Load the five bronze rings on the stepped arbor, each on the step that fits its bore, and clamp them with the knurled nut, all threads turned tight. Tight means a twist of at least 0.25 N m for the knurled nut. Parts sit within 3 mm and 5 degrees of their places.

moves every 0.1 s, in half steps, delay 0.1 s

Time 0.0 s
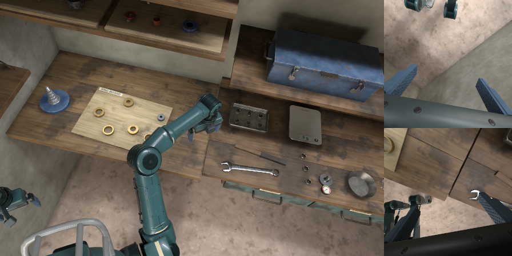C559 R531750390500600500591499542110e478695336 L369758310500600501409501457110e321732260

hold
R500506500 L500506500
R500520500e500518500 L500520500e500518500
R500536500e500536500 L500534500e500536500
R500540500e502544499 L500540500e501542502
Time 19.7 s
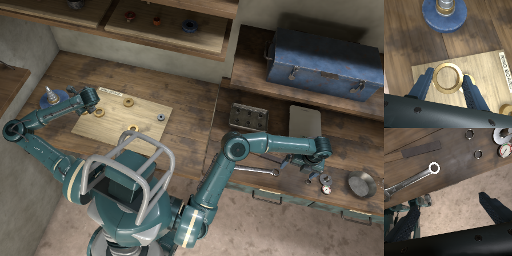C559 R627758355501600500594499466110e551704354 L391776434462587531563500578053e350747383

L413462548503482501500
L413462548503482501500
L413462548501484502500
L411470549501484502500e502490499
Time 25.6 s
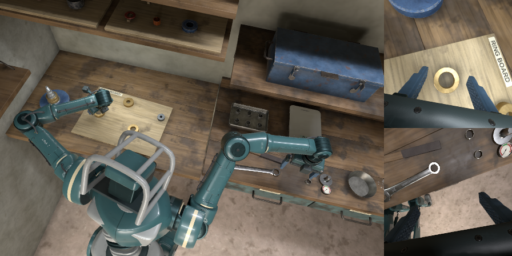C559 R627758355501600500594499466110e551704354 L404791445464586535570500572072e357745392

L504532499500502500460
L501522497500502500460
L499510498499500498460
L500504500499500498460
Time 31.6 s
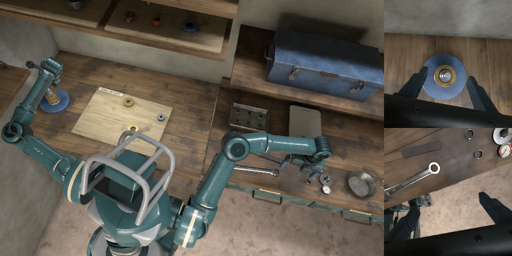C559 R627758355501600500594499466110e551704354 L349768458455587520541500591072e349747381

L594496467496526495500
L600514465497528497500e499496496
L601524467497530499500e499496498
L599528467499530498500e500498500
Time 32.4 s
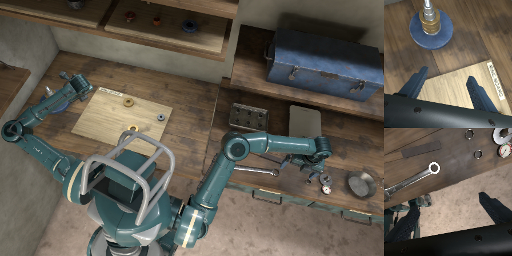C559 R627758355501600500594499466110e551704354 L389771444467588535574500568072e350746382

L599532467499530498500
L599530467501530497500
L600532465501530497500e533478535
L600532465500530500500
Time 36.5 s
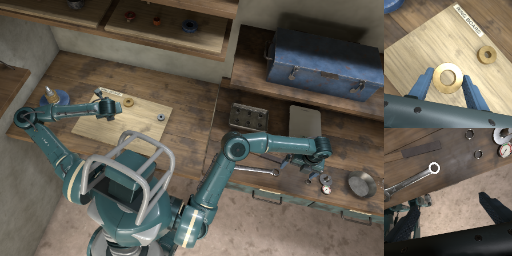C559 R627758355501600500594499466110e551704354 L420779433481587546592500539053e358741392

L402470535503468501500
L402470535503470501500
L402470535501470502500
L402468535501470502500
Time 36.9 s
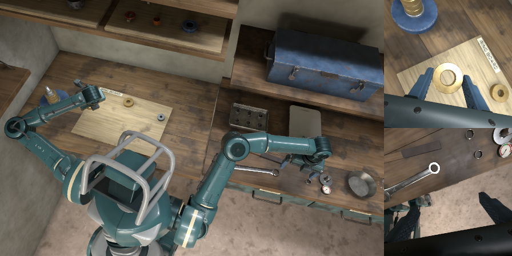C559 R627758355501600500594499466110e551704354 L399773440471587540581500559053e351745384

L402468535501470502500
L402470535501470502500
L402472535503470501500
L403478537503470501500
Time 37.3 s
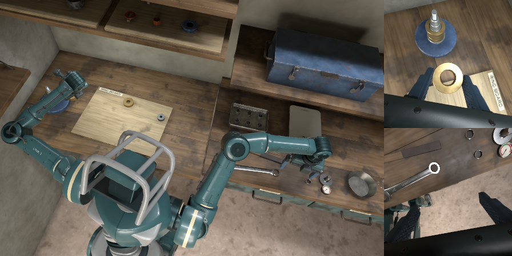C559 R627758355501600500594499466110e551704354 L378767447463587532566500575053e349747381

L404486534501470502500e503490501
L408492533501472502500
L416496532503474501500
L439502525501482502500
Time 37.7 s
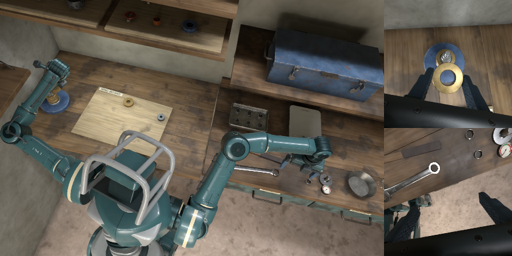C559 R627758355501600500594499466110e551704354 L357764455457587523548500588053e349746381

L459502516501488502500
L482498508
hold
L503498501501500502500
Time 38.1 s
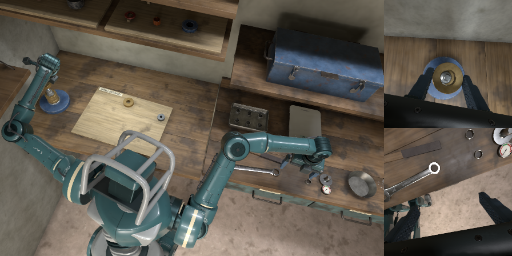C559 R627758355501600500594499466110e551704354 L347765458454587519539500592053e350745382

hold
L500502500
L500518500
L500536500
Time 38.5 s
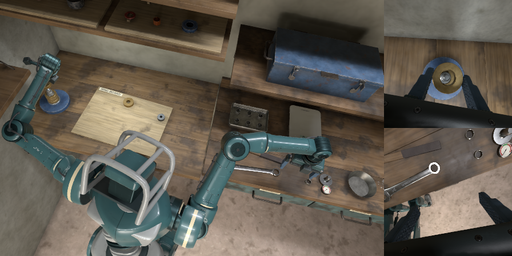C559 R627758355501600500594499466110e551704354 L347765458454587519539500592053e350745382

L500548500
L502550499
L502540499
L500530500
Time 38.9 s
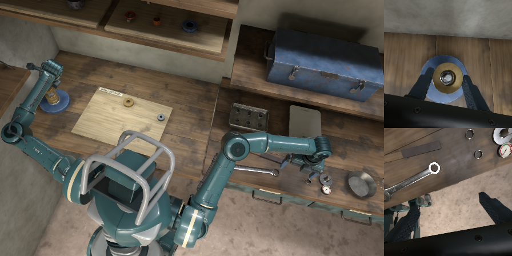C559 R627758355501600500594499466110e551704354 L347775458454587519538500592053e348748380

L500522500
L502520499
L502510499
hold
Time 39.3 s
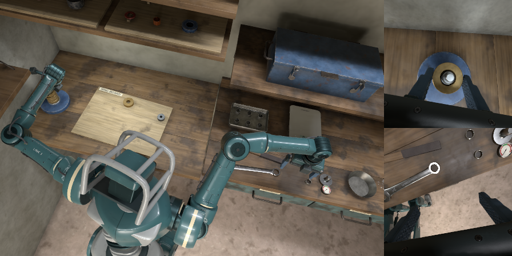C559 R627758355501600500594499466110e551704354 L347780458454587519538500592053e348749379

hold
L500500500500500500519
hold
hold
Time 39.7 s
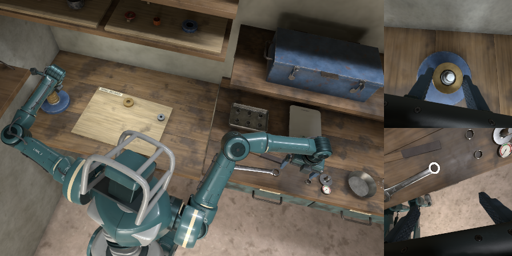C559 R627758355501600500594499466110e551704354 L347781458454587519538500592058e348749379

hold
hold
hold
L500490500
L500472500
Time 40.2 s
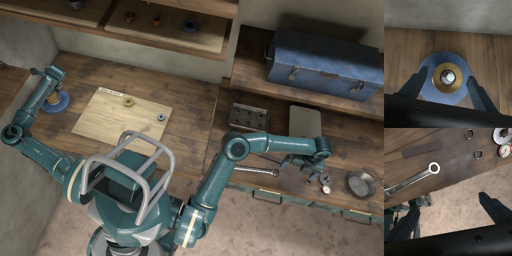C559 R627758355501600500594499466110e551704354 L347781458454587519538500592072e348749379

L502448499
L509424501
L532426502500502500500
L571452504500508500500e518474522
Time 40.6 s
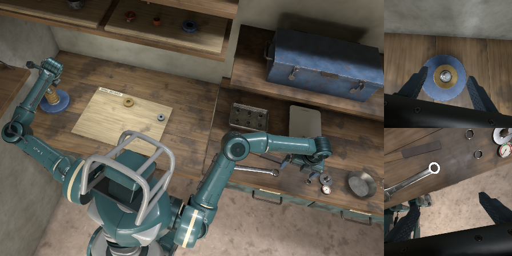C559 R627758355501600500594499466110e551704354 L348768458454587520539500592072e349747381

L597484506500512500500e521476525
L605506505500512500500e525480530
L607522505499512498500
L607532505499514498500
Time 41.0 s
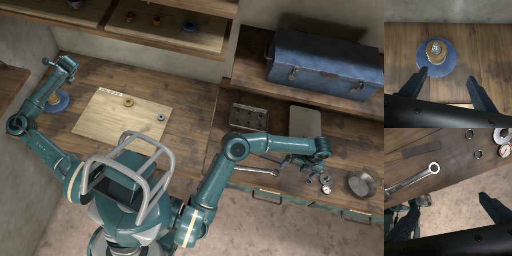C559 R627758355501600500594499466110e551704354 L369766459456587523546500589072e353742387

L603536506500514500500
L603538506500512500500
L602538504499512498500
L602536504499514498500e542492539
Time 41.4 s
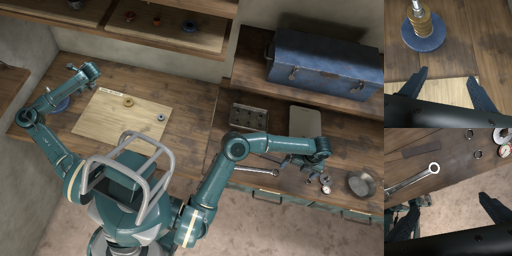C559 R627758355501600500594499466110e551704354 L391773460458586527554500584072e360741394

L603536506500514500500e549488541
L603538506500512500500e554492541
L603540506499512498500e561500543
L602538504499512498500e564500540
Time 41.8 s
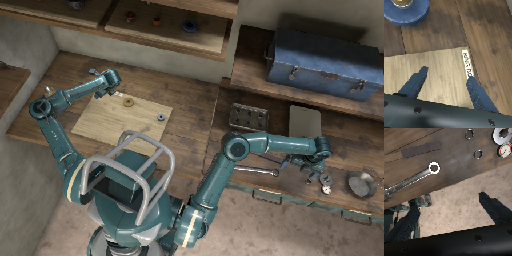C559 R627758355501600500594499466110e551704354 L413781461460587531562500579072e370739403

L599534505500512500500
L594534505500512500500
L577528504502510499500
L555520501502508499500
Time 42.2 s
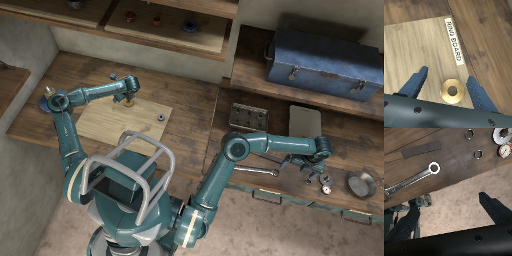C559 R627758355501600500594499466110e551704354 L433789462463587534568501573072e385740411

L532510500
L513504500499502498500
L503500501
hold
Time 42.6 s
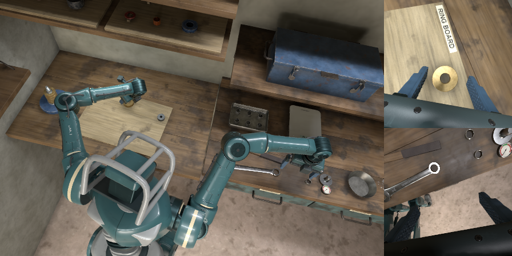C559 R627758355501600500594499466110e551704354 L439790462464587535570500571072e390741414

hold
L499514498
L501528496
L501536496
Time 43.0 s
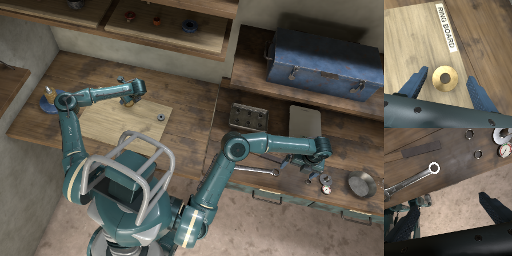C559 R627758355501600500594499466110e551704354 L439792462465587535570500571072e390741414

L499534498500500500460
L500522500500500500460
L500510500500500500460
L500502500500500500460
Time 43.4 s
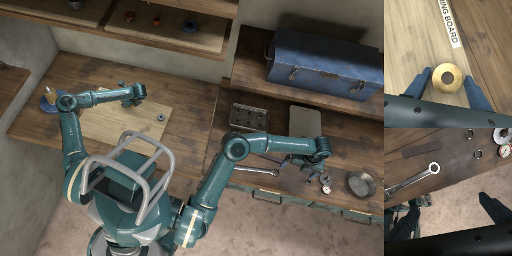C559 R627758355501600500594499466110e551704354 L439798462465587535570500571057e390744414

L500502500500500500460
L499502498500500500490
L499502498500500500490
L500502500500500500490
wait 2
L500482500
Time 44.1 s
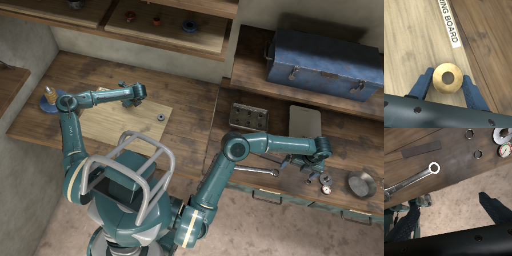C559 R627758355501600500594499466110e551704354 L439798462464587535570500571053e390744414

L494460500e496476495
L470436499500496500500
L444428497500494500500
L417438498500490500500
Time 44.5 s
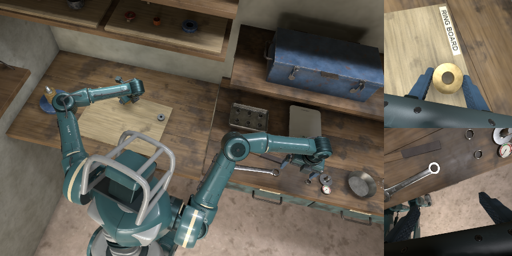C559 R627758355501600500594499466110e551704354 L435789462464587534569500572053e388741413

L400454497501488502500
L391462496501486502500
L391462496500486500500
L391462496500486500500
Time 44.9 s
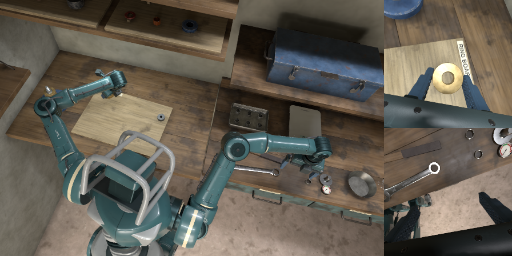C559 R627758355501600500594499466110e551704354 L414780461461587531562500578053e374739405

L391462496501486502500e446502457
L393462495501486502500e452500457
L391462494500486500500e457504459
L393462495500486500500e462508462
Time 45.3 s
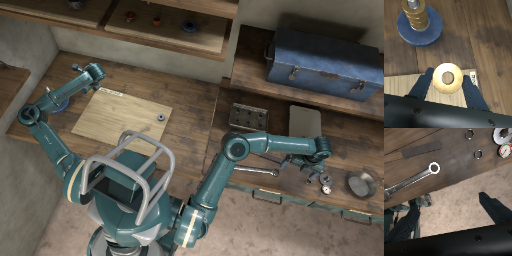C559 R627758355501600500594499466110e551704354 L391772460458587527554500584053e362740396

L393462495501486502500e467508465
L391470496501488502500e470510466
L389478495500488500500
L393488495500488500500
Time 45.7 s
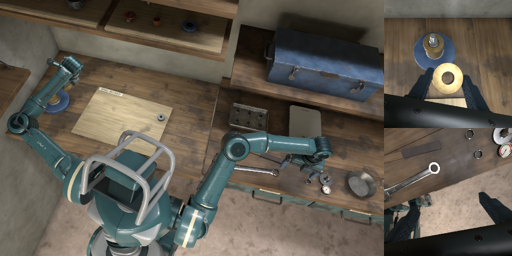C559 R627758355501600500594499466110e551704354 L367765459456587523546500589053e354742388

L401496495501488502500
L427500497501490502500
L453502497501494502500
L477500499
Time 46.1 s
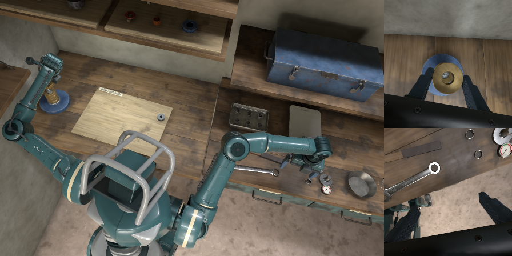C559 R627758355501600500594499466110e551704354 L349765458454587520539500592053e350745383

hold
hold
hold
hold
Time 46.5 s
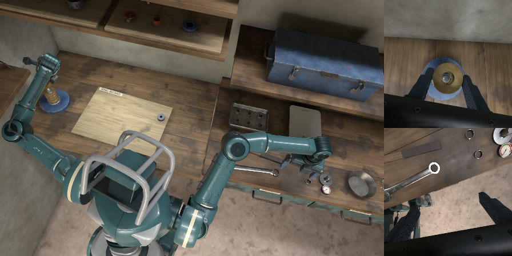C559 R627758355501600500594499466110e551704354 L347765458454587519539500592053e350745382

L502514499
L501530497
L499536498
L500534500
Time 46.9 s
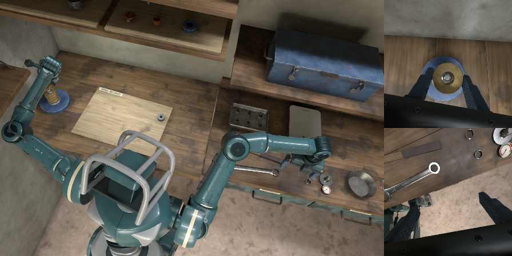C559 R627758355501600500594499466110e551704354 L347769458454586519539500592053e349746381

L502528499
L502522499
L499518498
L499518498
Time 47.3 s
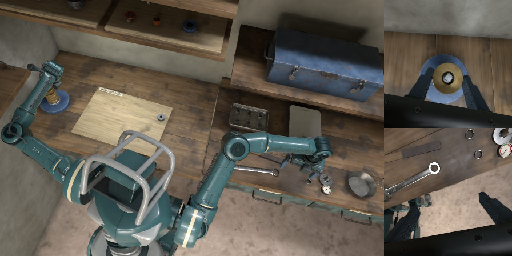C559 R627758355501600500594499466110e551704354 L347775458454586520539500592053e348748380

L500510500
hold
hold
L500502500500500500513
hold
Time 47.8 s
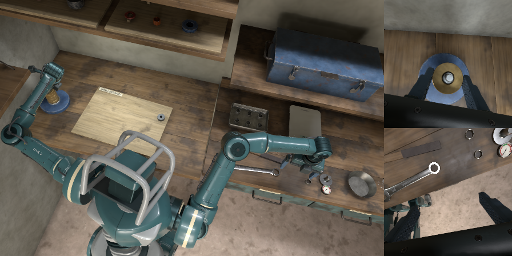C559 R627758355501600500594499466110e551704354 L347777458454587520538500592053e348749380

hold
L500500500
L500490500
L500472500
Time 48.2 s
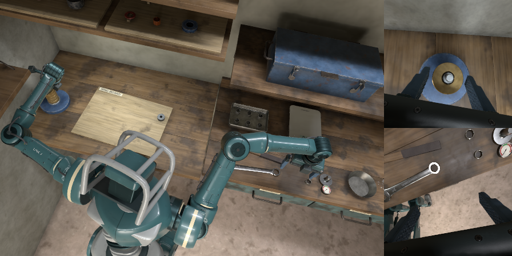C559 R627758355501600500594499466110e551704354 L347777458454587520538500592066e348749380

L508452499502496499500
L524434496503490497500
L551442494510476491500e518472522
L585470491518458484500e521472527
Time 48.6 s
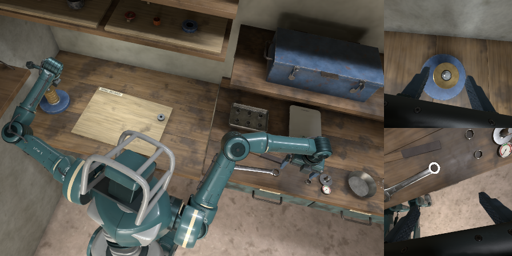C559 R627758355501600500594499466110e551704354 L349768458454587519536498593066e349746382

L608498488521446480490
L613514486520442479500
L613522484518442479500
L613526484516440480500
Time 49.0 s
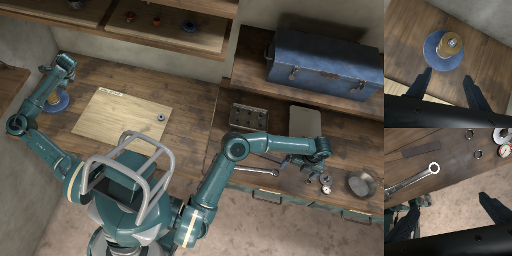C559 R627758355501600500594499466110e551704354 L369765455460590516499482598056e354742388

L613528486515440482500e535486537
L613530486515440482500e536478532
L613528486516440480500e537476530
L613528486516442480500e540486533
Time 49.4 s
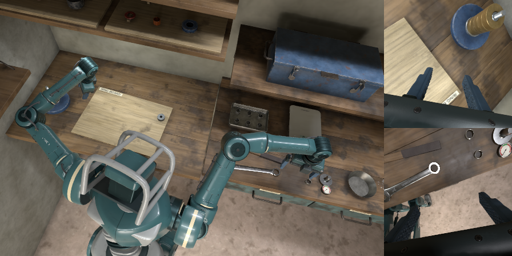C559 R627758355501600500594499466110e551704354 L393771452466594510455475586056e361739395

L613528486516440480500e543492534
L612528488516440480500e545494534
L613528486515440480500e552494535
L613526486510440484500e559496537
